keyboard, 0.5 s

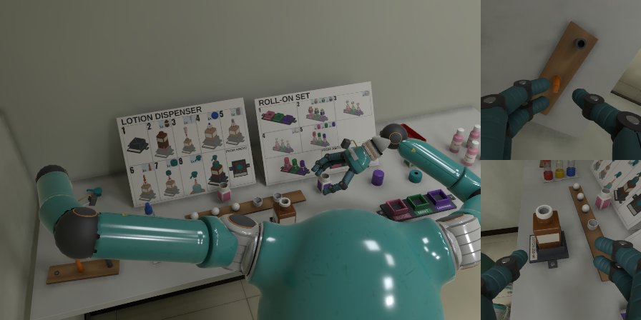R 213 888 999, -82 56 -12, -15 -1 99, 73, tips 0 -46 145, 12 45 147, -12 44 147. L -469 935 819, 1 100 2, 60 2 -80, 24, tips 0 21 146, 12 -20 147, -12 -20 147. Base. Camera 1058, -2 63 78, 100 3 0

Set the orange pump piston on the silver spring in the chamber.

L> a14 f16 s3 x1
